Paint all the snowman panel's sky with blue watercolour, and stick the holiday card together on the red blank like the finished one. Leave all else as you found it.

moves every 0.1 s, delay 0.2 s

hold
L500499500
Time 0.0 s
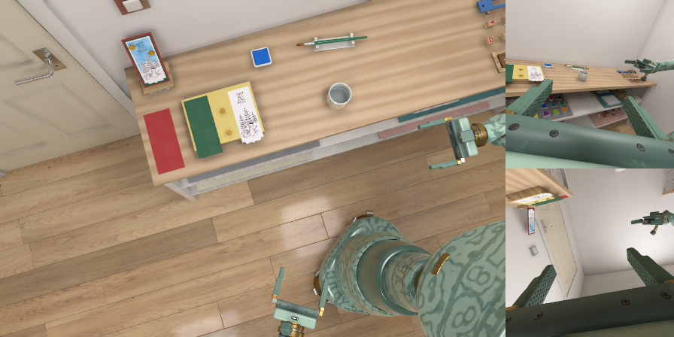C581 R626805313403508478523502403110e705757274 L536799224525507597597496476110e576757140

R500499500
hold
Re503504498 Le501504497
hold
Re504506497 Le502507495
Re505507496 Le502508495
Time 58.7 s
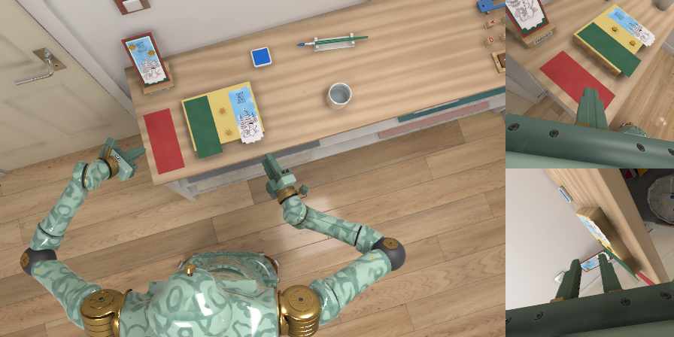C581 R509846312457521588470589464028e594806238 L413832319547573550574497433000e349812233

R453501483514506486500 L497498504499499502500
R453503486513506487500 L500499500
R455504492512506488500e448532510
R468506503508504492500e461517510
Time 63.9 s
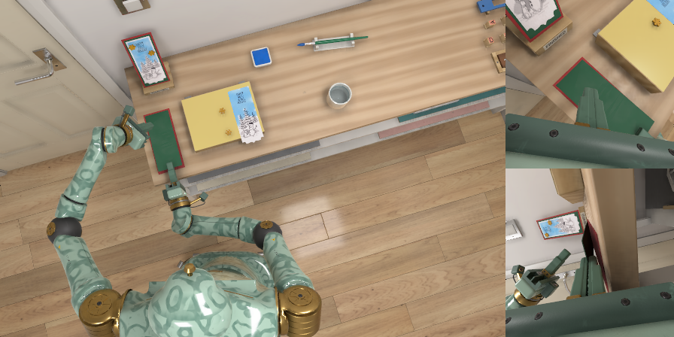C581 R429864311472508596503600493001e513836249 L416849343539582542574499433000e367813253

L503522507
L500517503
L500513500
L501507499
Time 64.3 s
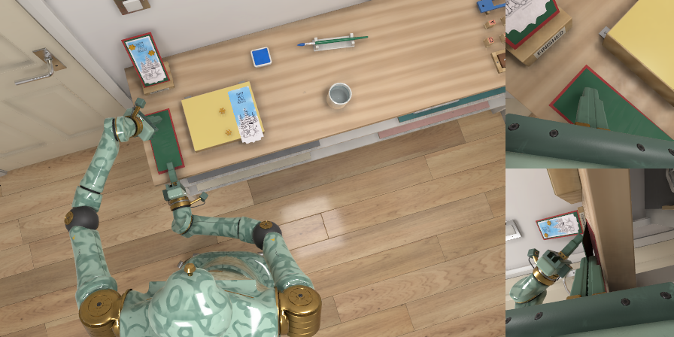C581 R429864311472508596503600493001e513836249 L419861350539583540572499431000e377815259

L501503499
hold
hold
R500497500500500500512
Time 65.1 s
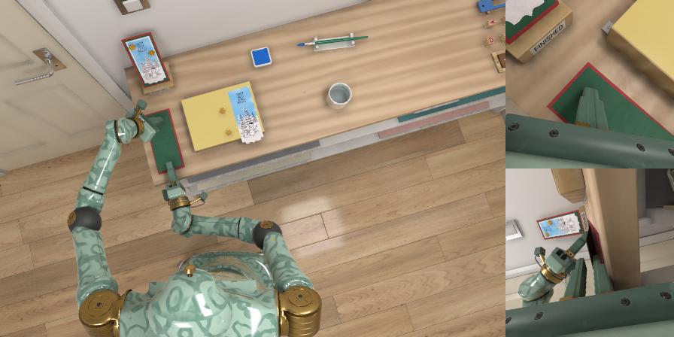C581 R429863311472508596503600493013e513836250 L419864351539582541572500431000e378816258

R506498484
R511498483
R517496487501500500503 L501501499
R530494497 L501494498
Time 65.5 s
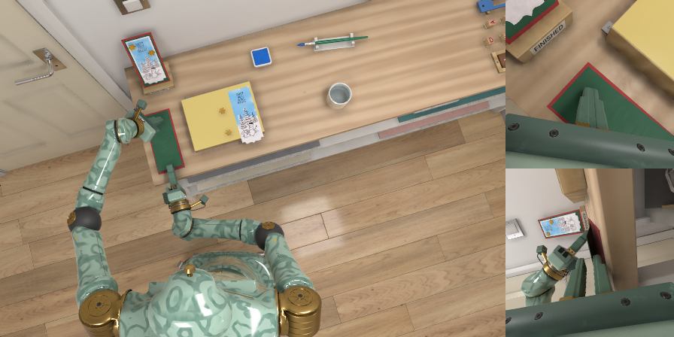C581 R431863307471508596503600492013e515838248 L419864351539582541572500431000e378816258

R542492507501501501503 L502486495
R549491511502501501500 L506486482e487504489
R550491512 L509494466
R549491512502500500500 L510502462
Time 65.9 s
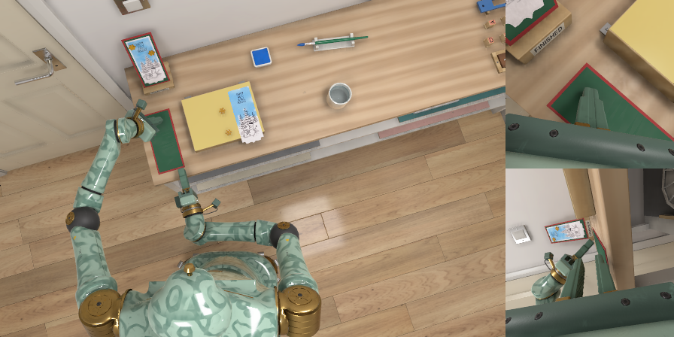C581 R443860306472507596502600493018e529839249 L419862350539583541572500431000e376816258

R549491512502500501504e546485505 L509506467
R550491512502500501500e545483503 L506511480
R550491512e543482499 L503514493
R550491512502501500500e541480497 L500510498
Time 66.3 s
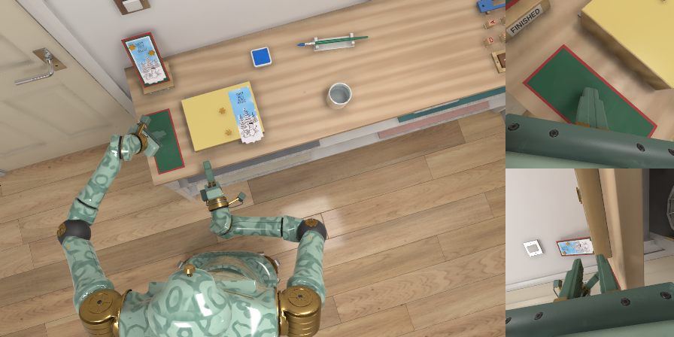C581 R465856311472505596501600495022e550834252 L423861336539583541572500431000e369820249

R550491512502501501505 L500503499
R549492513502500501500 L500495498
R546492511502500500500 L501487494
R537493508 L505487481
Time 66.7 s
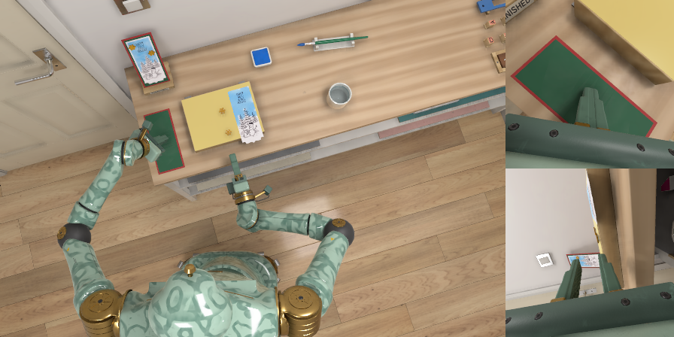C581 R487853317472502596500600498027e568825251 L424864334539582541572500431000e369822247

R526495505 L509494467
R514497503 L510501463
L509506467
L506511480
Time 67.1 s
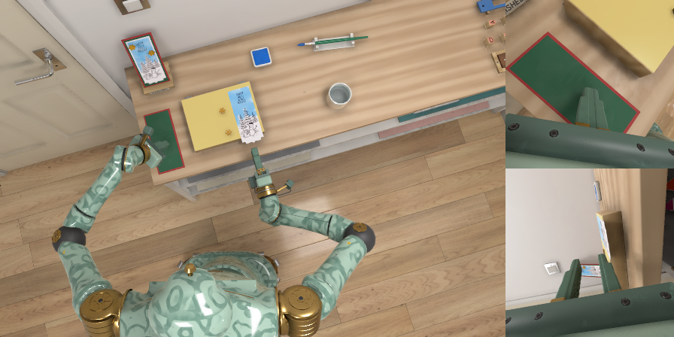C581 R503850321472501596500600499027e580818247 L426860326539583541572500431000e364821244

L502514493
L501510498
L500503499
L500493499
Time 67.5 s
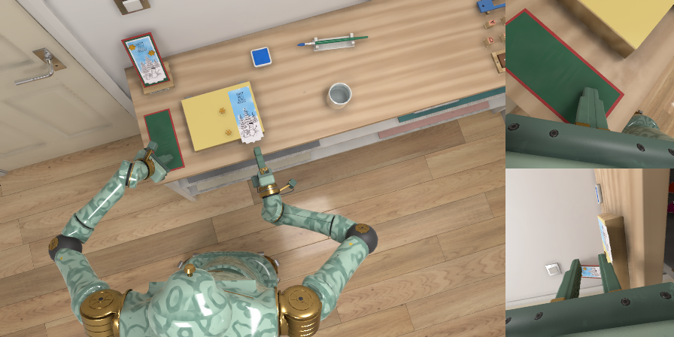C581 R504850321472501596500600499027e581817247 L429864317539583541572500431000e362824238

L498481500
L489468506500499500500
L478463510501498499500
L469462514502497498500
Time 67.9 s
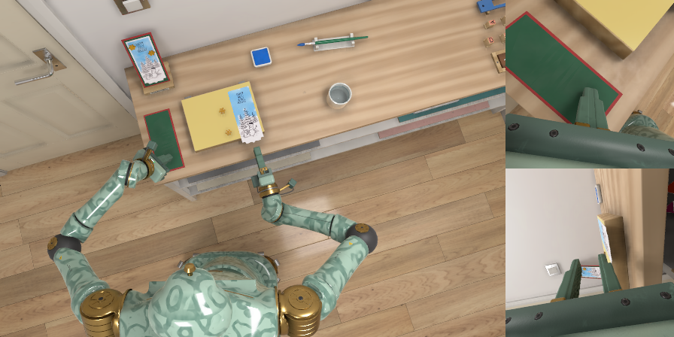C581 R504850321472501596500600499027e581817247 L429861317539583541572500431000e361822239

L465462516502497498500
L464463516502496498500e488483499
L465465516502496498500e490485499
L472471513502497499500
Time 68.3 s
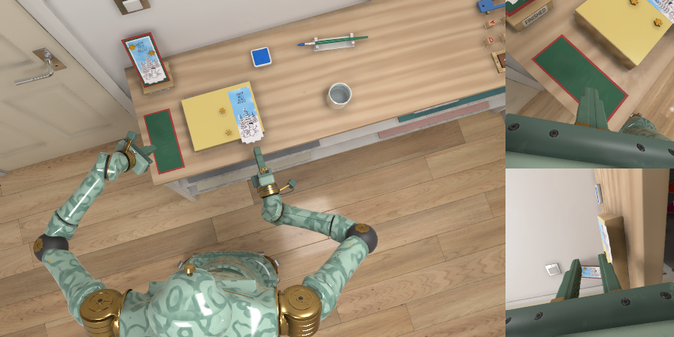C581 R504850321472501596500600499027e581817247 L416844323539581544575500434000e355814240

L480480509501498499500
L489489504
hold
L500499500
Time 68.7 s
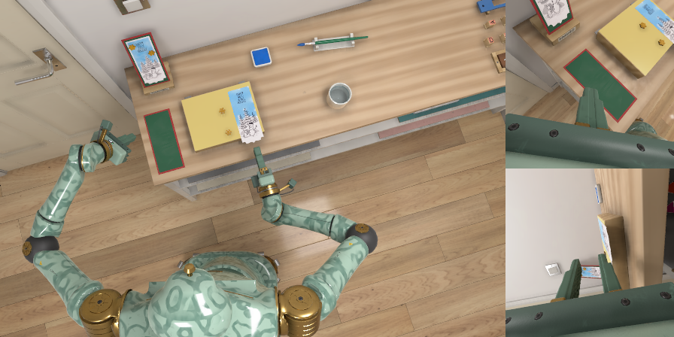C581 R504850321472501596500600499027e581817247 L404832328539579548578500437000e351808239

hold
R500501501
R499507504
R498514507501500500496
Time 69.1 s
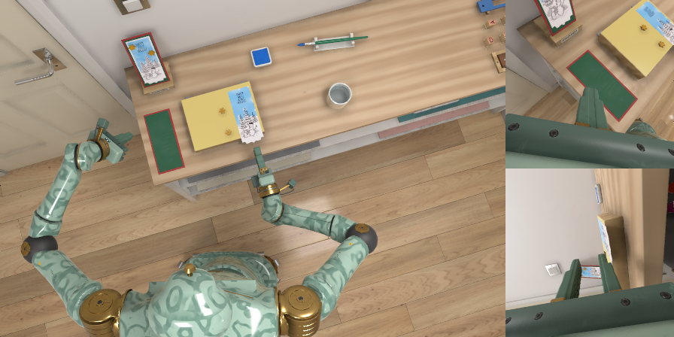C581 R504850321472501596500600499027e581817247 L403831328539579548578500437000e351808239

R498518511
R498518514500500500494
R496513515
R495507515
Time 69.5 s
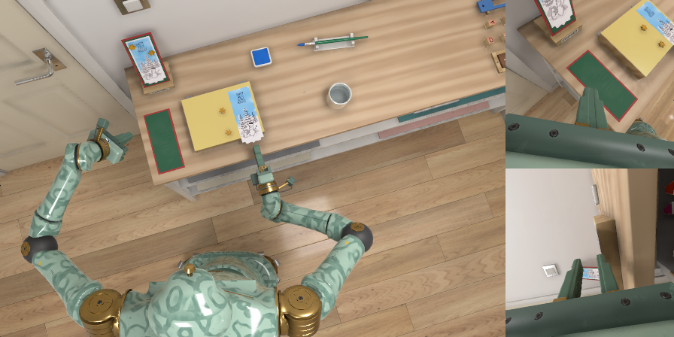C581 R504855325472500596500600500023e577820248 L403831328539579548578500438000e351808239

R496502515
R497500513
R498499507
R499500502500499500497
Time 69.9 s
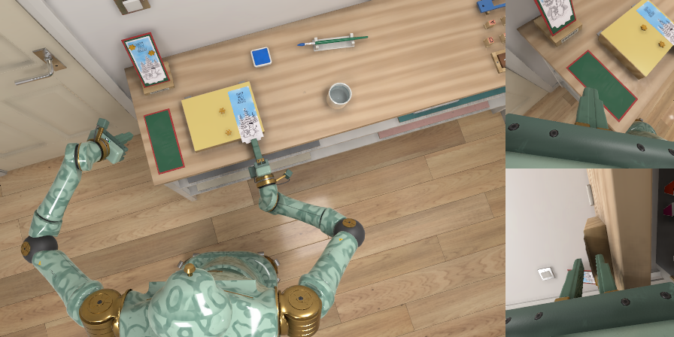C581 R502859332472500596500600500020e572821251 L403831328539579548578500438000e351808239

hold
R501499499500500500483
R500499499
hold
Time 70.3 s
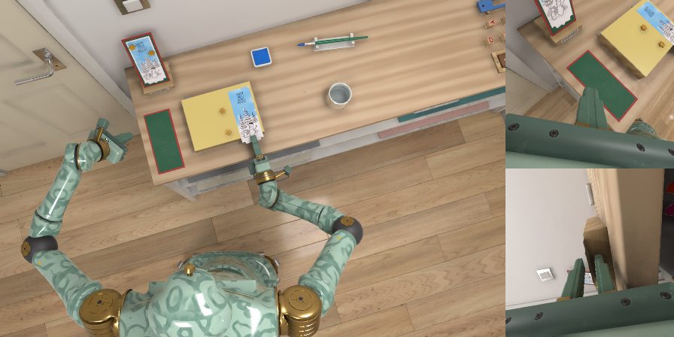C581 R501859334471500596500600500017e571821252 L403831328539579548578500437000e351808239

hold
hold
hold
hold
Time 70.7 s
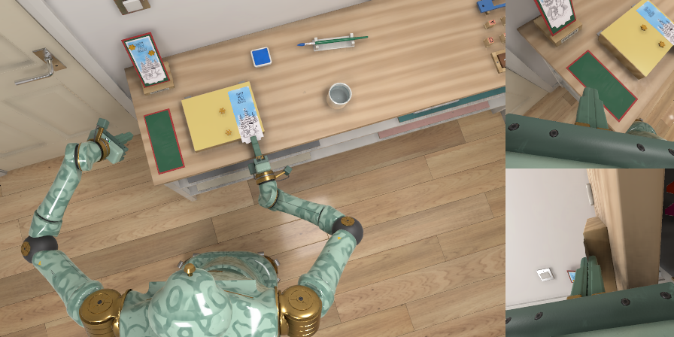C581 R501859334471500596500600500000e572821252 L403831328539579548578500437000e351808239

R500499498
hold
hold
R500490498
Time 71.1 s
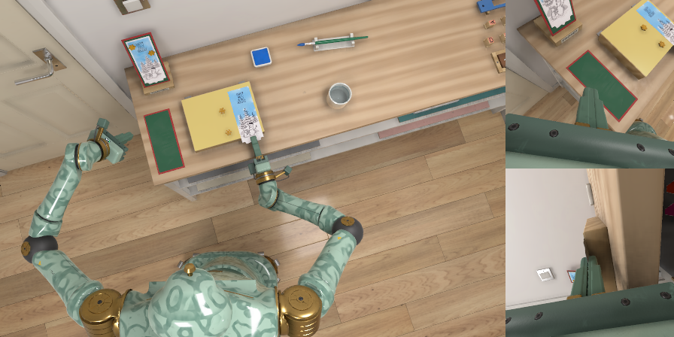C581 R501859334471500596500600500000e572821252 L403831328539579548578500438000e351808239

R499479498e507489504
R495473497
R488473496
R475482493
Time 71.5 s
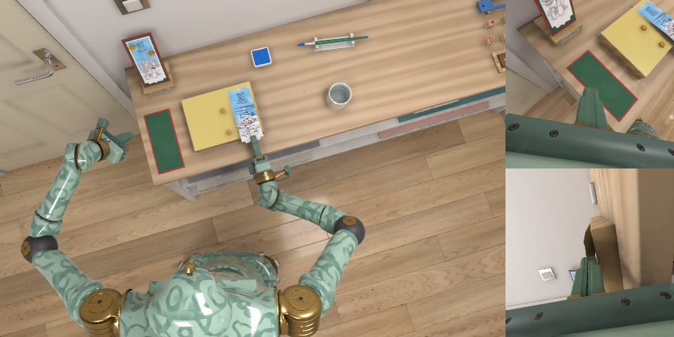C581 R501855333472500596500600500000e573819253 L403831328539579548578500437000e351808239

R463492490
R458498489
R457499488
R457499488
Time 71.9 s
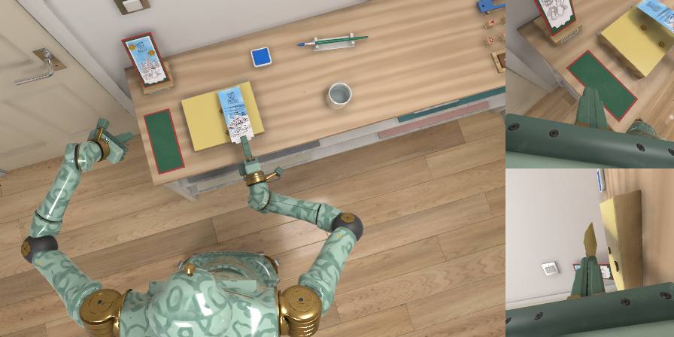C581 R491847330471500596500600500000e569819255 L403831328539579548578500438000e351808239

R457499488
R457499488
R457500487
R457500488500499500500e463508503
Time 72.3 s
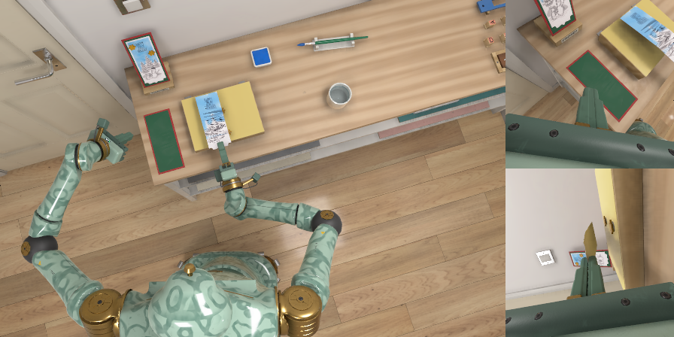C581 R472847325472500596500600500000e555826258 L403831328539579548578500438000e351808239

R457500488e462506502
R457499488
R457499487
R457499488
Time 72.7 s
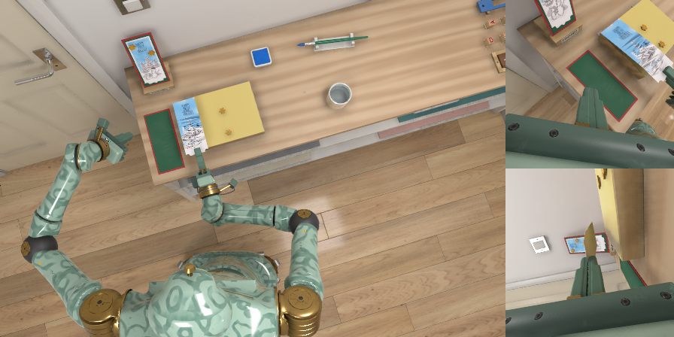C581 R453847320471500596500600500000e539831258 L403831328539579548578500438000e351807239

R459501488
R470509491497500500500
R482517494495499499500
R492520497495499499500
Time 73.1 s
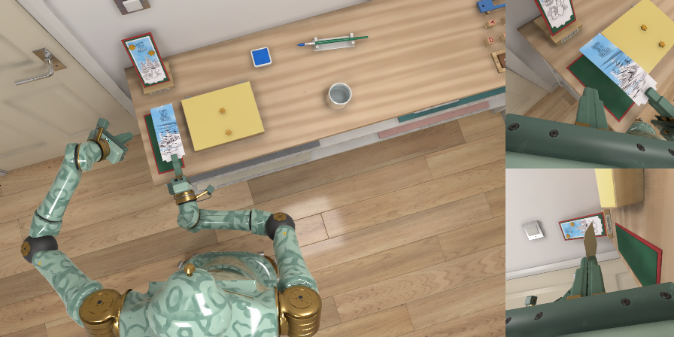C581 R434847314471500596500600500000e521833255 L403831328539579548578500438000e351808239

R498519499495500499500
R500511500497500499500
hold
R501500499
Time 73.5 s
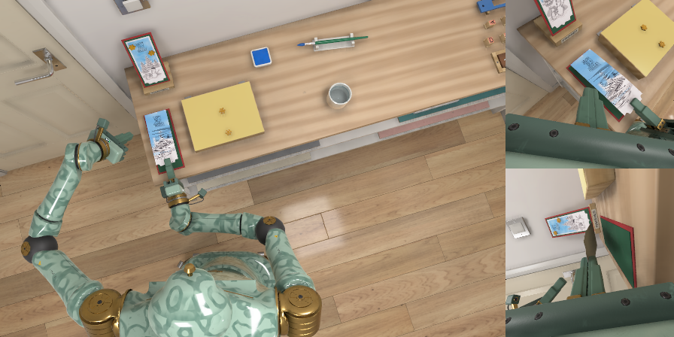C581 R429855313471507595502600493000e515834253 L403831328539579548578500437000e351808239

hold
hold
hold
R500502499
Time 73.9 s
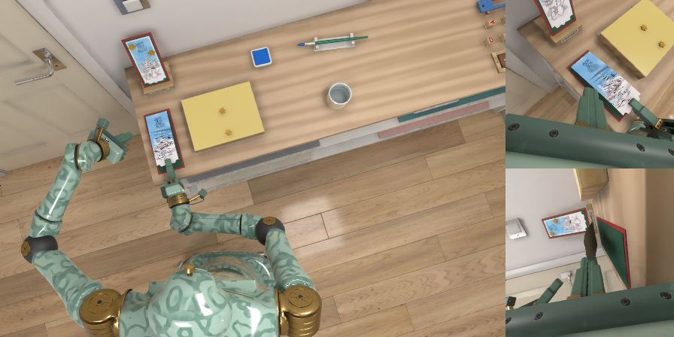C581 R429856313471508595502600492000e515834252 L403831328539579548578500437000e351808239

R501506499 L501501501
R500508498 L505507506500501501500
R500509499 L510515513
R500510500 L516524520499502501500
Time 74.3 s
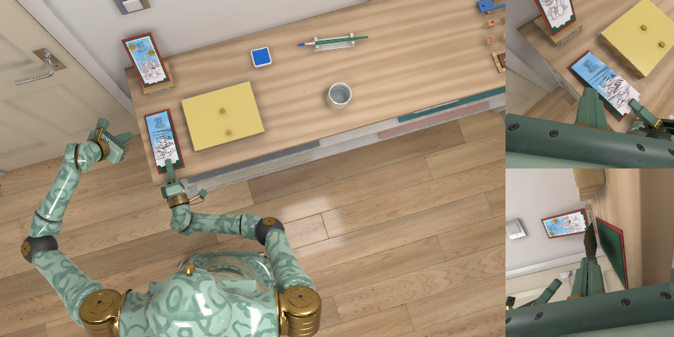C581 R429858313471508595502600493000e515834252 L403831328539579548578500437000e351808239

R500509500 L519530525498503502500
R501509500 L521533528498504502500
R501508499 L522534529499503502500
R500504499 L520533526499503502500
